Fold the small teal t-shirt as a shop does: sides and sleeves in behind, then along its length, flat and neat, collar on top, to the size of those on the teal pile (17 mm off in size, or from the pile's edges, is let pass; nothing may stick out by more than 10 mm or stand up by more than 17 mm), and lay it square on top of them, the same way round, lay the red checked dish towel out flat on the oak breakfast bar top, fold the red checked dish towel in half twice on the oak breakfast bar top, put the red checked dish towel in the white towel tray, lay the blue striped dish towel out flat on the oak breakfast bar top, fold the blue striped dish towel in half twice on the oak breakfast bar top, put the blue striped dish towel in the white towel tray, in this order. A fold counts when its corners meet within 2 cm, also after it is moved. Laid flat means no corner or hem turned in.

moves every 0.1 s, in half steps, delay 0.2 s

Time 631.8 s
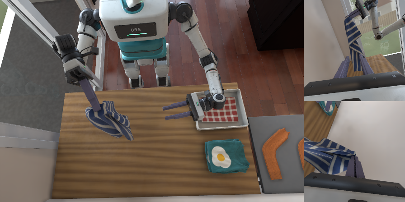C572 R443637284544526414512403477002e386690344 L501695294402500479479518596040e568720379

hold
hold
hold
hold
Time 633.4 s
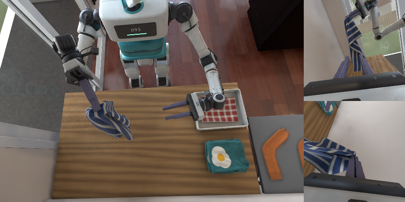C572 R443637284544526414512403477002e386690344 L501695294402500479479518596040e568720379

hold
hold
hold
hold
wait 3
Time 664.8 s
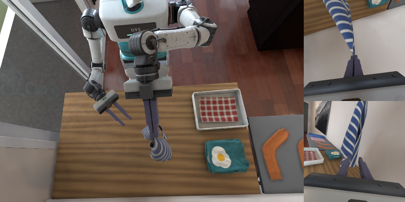C572 R456700285573509432434483427033e392741388 L493629261508557419599486500002e538630356

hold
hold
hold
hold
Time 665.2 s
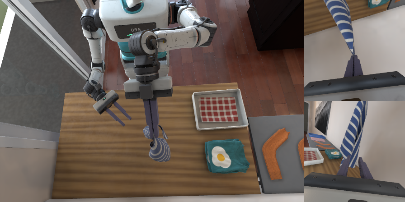C572 R456700285573509432434483427033e392741388 L493629261508557419599486500002e538630356

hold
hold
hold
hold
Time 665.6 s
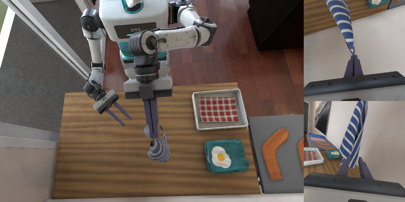C572 R456700285573509432434483427033e392741388 L493629261508557419599486500002e538630356

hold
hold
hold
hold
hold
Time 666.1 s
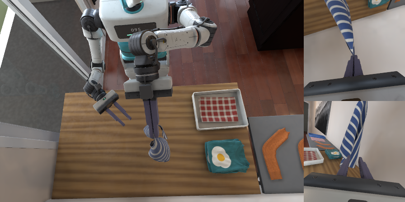C572 R456700285573509432434483427033e392741388 L493629261508557419599486500002e538630356

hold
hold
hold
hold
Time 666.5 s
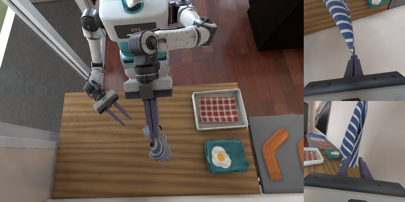C572 R456700285573509432434483427033e392741388 L493629261508557419599486500002e538630356

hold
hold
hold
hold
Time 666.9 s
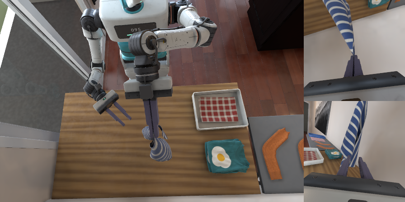C572 R456700285573509432434483427033e392741388 L493629261508557419599486500002e538630356

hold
R515476505501510496503e533506501
R529454510501518494500e564510502
R534444513500522492500e578508501
R532444513500524492500e582504502
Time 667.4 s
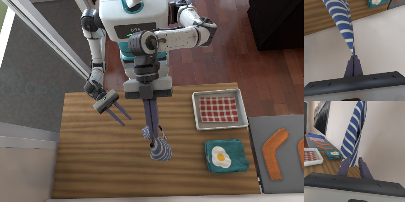C572 R458697285570507429430484430035e399742388 L493629261508557419599486500002e538630356

R530446514500524492500e589500503
R529446512500522492503e589492503
R529446512500522492500e571488496
R527450512500522492500e540486487
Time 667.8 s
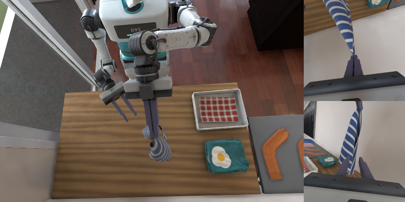C572 R465685288556504418418489444039e418741388 L493629261508558419599486500002e538630356

R516470507501514494500e488492472
R504488501e438494461
Re417492459
Re415484459
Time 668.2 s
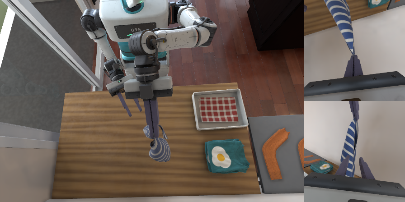C572 R470676290546501411411494454039e421739385 L494629261508557418599486500002e538630356

Re419478459
Re421472458
Re423466460
Re428458461
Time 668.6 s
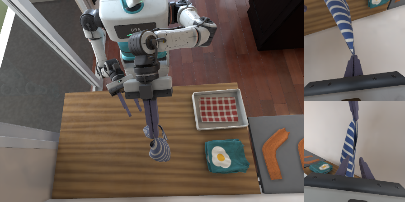C572 R470676290546501411411494454039e404736376 L493629261508557418599486500002e538630356

Re433454464
Re437450465
Re441444466
Re446440469
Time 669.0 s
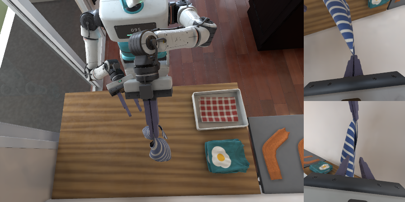C572 R470676290546501411411494454039e385725366 L493629261508557418599486500002e538630356

R502498502500500500500e459442470
R512480506500508498500e511464465
R524458507501518494500e569484458
R534450505500520492500
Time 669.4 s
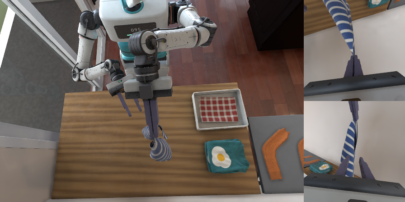C572 R470676290546501411411494455039e377715361 L493629261508557418599486500002e538630356

R536452498499518494500
R535456492497518495500
R535454490496518493500
R535454490496518493500
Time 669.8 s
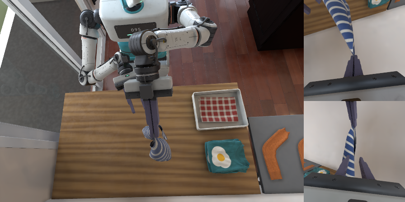C572 R477665291531498405405499469039e399711351 L493629261508557419599486500002e538630356

R537454492496518493500
R535454492496518493500e575460485
R535454490496516493500e569454489 L500500500500502500500
R535454490498516492500e563446490
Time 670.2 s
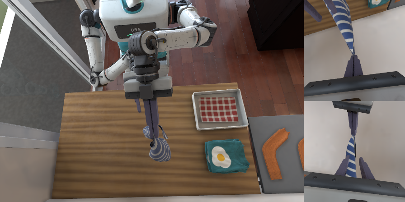C572 R484656289519494402402503481039e413706348 L493629261508557419599486500002e538630356

R533458493499516494500e560446495
R521474495497510497500
R508490498
hold
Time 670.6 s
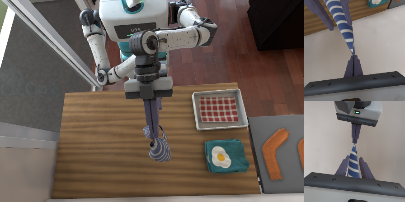C572 R492646286505492400400508494039e428694345 L493629261507557418599486499002e538630356

R498500500500500500500
hold
hold
hold
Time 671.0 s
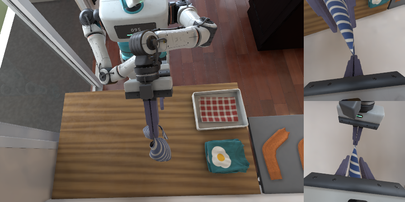C572 R493644286504491400400509496039e429693346 L493629261507557418599486499002e538630356

hold
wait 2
R503492485501508496500
R505486474503516493500
R504490483501512496500e513460493
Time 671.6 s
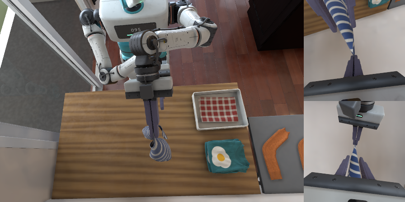C572 R493644286503491400400509496039e431692346 L493629261507557418599486499002e538630356

Re486454483
Re475454481
R498500498500500500497e478456484
R502496489502506498500e501458494
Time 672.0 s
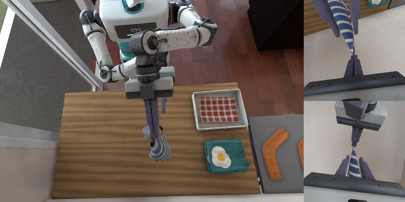C572 R494642283495492400401512504039e432686344 L494629261507557418599486499002e538630356

R505488476503514495500e530464506
R506490482503512495500e524462505
Re497458497
Re484456493 Le500502500
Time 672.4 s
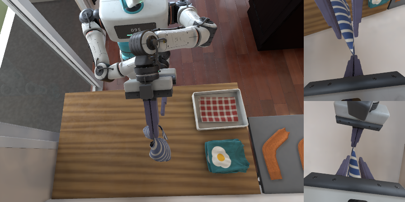C572 R494641280490493401401514509036e432677343 L493629261507558419599486499002e538630356

R498500498e487452495 L498500500
R502494489502506498500e503450503
R503488477503514495496e530462514
R502490473503512495500
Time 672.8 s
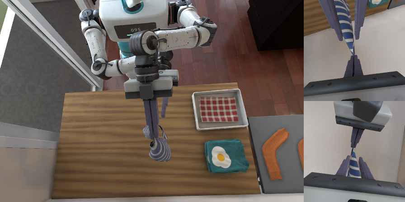C572 R494641279487493401402515511036e431667342 L493629261507557418599486499002e538630356

R498494472502506498494
R493498471
R493498471
R493500471
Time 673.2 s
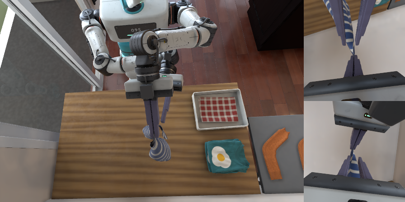C572 R494639274479495402404517520030e436662344 L494629261507558419599486499002e538630356

R495500470
R496500480
R499500494500498500497
hold
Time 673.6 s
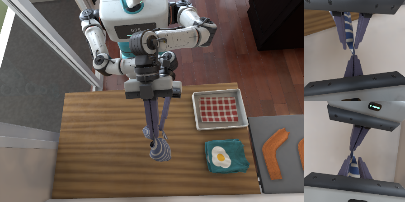C572 R493639267479495402404517520030e435662344 L493629261507557418599486499002e538630356

hold
R500500500500500500482
hold
hold
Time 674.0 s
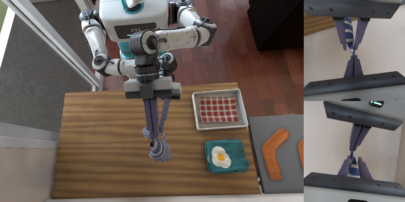C572 R492639266480495402403517519027e434662344 L493629261507557418599486499002e538630356

hold
hold
hold
hold
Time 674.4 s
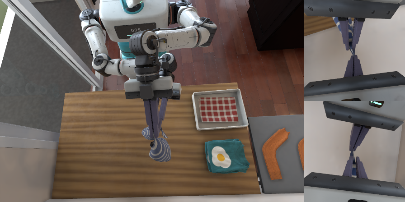C572 R492639266480495402403517519012e434662344 L493629261507558419599486499002e538630356

hold
hold
hold
hold
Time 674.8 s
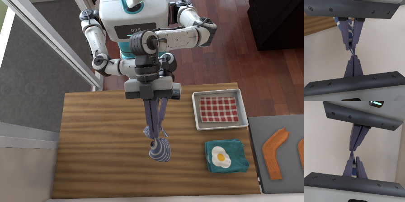C572 R492639266480495402403517519012e434662344 L493629261507558419599486499002e538630356

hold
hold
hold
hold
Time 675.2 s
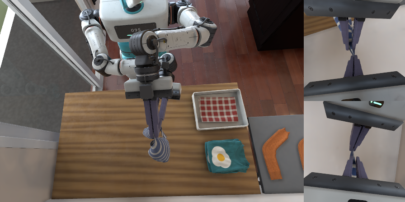C572 R492639266480495402403517519012e434662344 L493629261507558419599486499002e538630356

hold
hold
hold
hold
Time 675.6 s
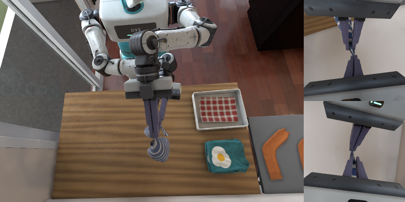C572 R492639266480495402403517519012e434662344 L493629261507558419599486499002e538630356

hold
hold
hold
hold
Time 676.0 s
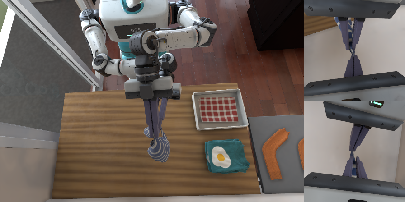C572 R492639266480495402403517519012e434662344 L493629261507557418599486499002e538630356

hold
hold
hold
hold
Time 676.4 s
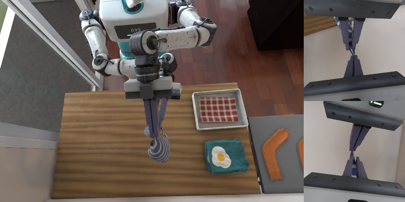C572 R492639266480495402403517519012e434662344 L493629261507558419599486499002e538630356

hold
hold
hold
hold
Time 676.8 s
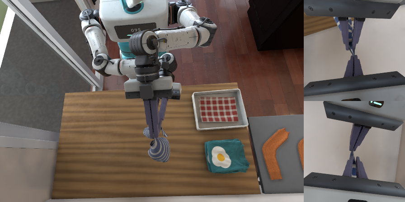C572 R492639266480495402403517519012e434662344 L493629261507558419599486499002e538630356

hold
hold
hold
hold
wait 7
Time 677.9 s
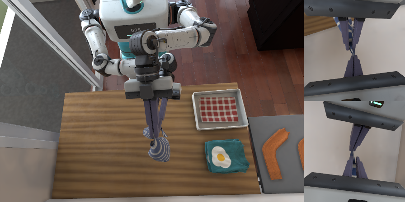C572 R492639266480495402403517519012e434662344 L493629261507558419599486499002e538630356

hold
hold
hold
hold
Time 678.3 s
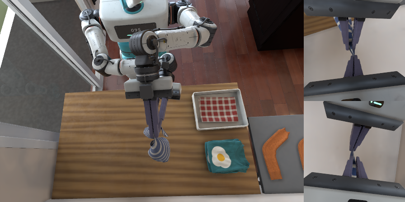C572 R492639266480495402403517519012e434662344 L493629261507558419599486499002e538630356

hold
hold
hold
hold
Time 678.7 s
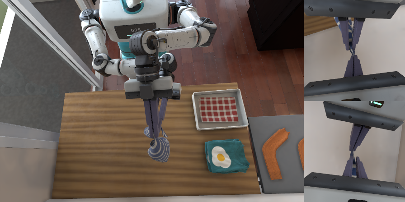C572 R492639266480495402403517519012e434662344 L493629261507558419599486499002e538630356

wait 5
R500500500500500500497
R500500500500500500509
hold
R500500500500500500497
hold
R500498500500500500497
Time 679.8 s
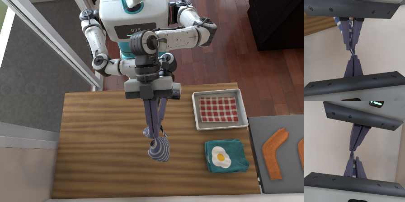C572 R492639266480495402403517519011e434662344 L493629261507557418599486499002e538630356

hold
hold
hold
hold
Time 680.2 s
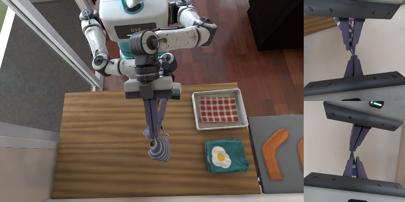C572 R492638266480495402403517519011e434662344 L493629261507557418599486499002e538630356

hold
R500500500500500500497
hold
hold
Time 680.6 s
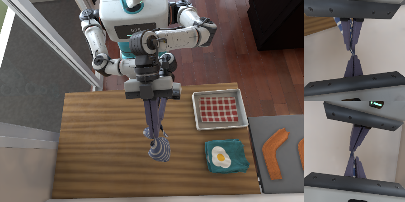C572 R492638266480495402403517519007e434662344 L493629261507558419599486499002e538630356

hold
R500502500
hold
hold
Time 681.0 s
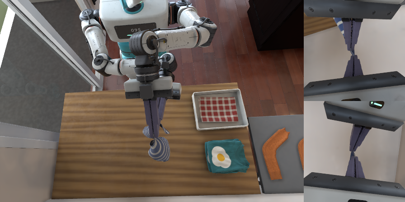C572 R492638266480495402403517519002e435662344 L493629261507558419599486499002e538630356

hold
hold
hold
hold
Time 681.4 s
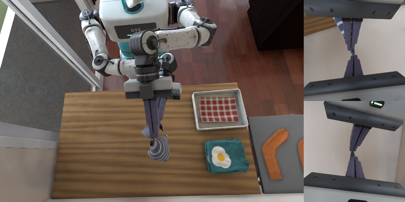C572 R492638266480495402403517519002e435662344 L493629261507558419599486499002e538631356

hold
hold
hold
hold
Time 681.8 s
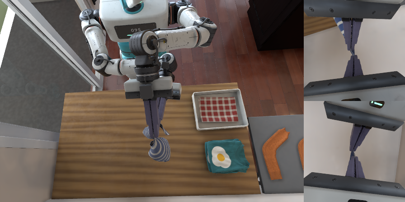C572 R492638266480495402403517519002e435662344 L493629261507558419599486499002e538631356

hold
hold
hold
hold
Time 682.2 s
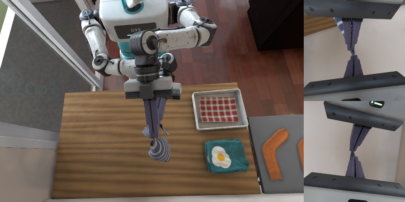C572 R492638266480495402403517519002e435662344 L493629261507558419599486499002e538631356

hold
hold
hold
hold
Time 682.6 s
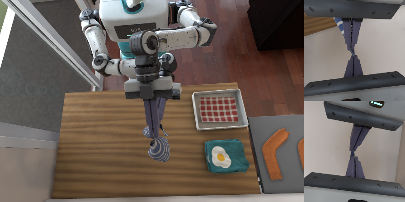C572 R492638266480495402403517519002e435662344 L493629261507558419599486499002e538631356

hold
R499508506502498500500
R500518510506494499500
R498524511508494498500
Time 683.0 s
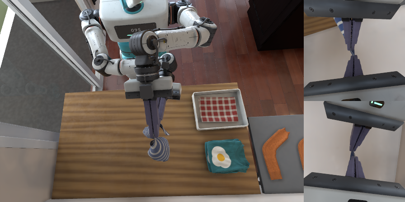C572 R492639266481495402403517518002e434662344 L493629261507558419599486499002e538631356

R498528511508494500500
R499532515508494500500
R499536515510494500500e484508493
R500540516512494499500
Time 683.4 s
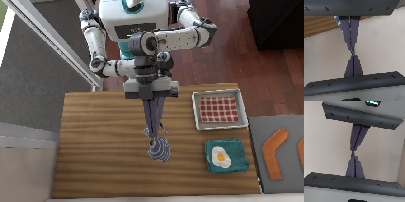C572 R492641268486499401402517513002e430665342 L492631262507560420599486498002e538631355

R500542518512494499500
R500544518514496499500
R500544518514496499500
R500544518514494499500
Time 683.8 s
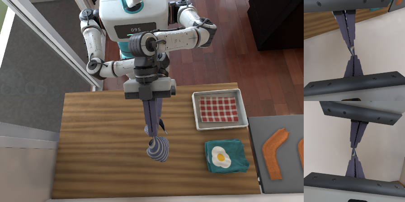C572 R492645270491502400402517509002e427665341 L492632262506561421599487498002e538631355

R500544516514496499500
R501536514510498500500
hold
hold
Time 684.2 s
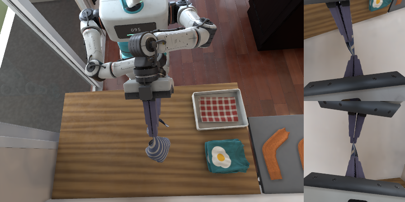C572 R492649272495507400402517506002e424668340 L492632262507561421599486498002e538631355

hold
hold
hold
hold
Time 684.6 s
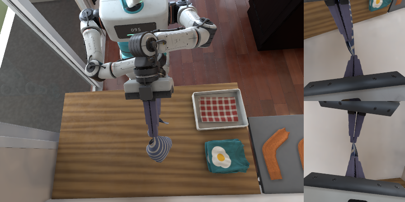C572 R492649272496507400402517505002e424668340 L493632262507561421599486498002e538631355

hold
hold
hold
hold
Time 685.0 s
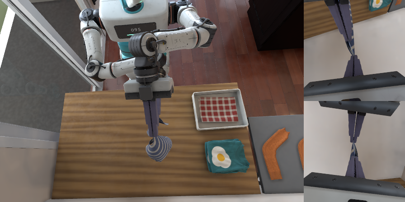C572 R492649272496507400402517506002e424668340 L493632262507561421599486498002e538631355

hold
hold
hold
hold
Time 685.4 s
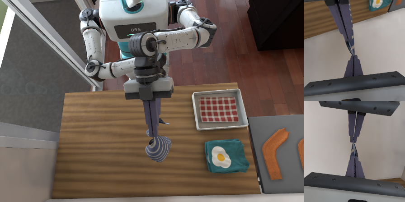C572 R492649272496507400402517506002e424668340 L493632262507561421599486498002e538631355

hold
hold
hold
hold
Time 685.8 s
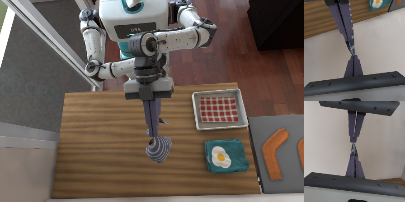C572 R492649272496507400402517506002e424668340 L493632262507561421599486498002e538631355

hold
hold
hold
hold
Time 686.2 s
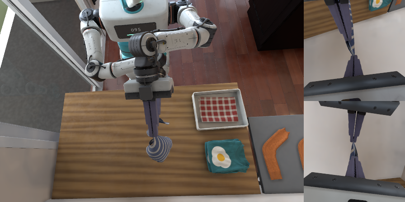C572 R492649272496507400402517506002e424668340 L493631262507561421599486498002e538631355

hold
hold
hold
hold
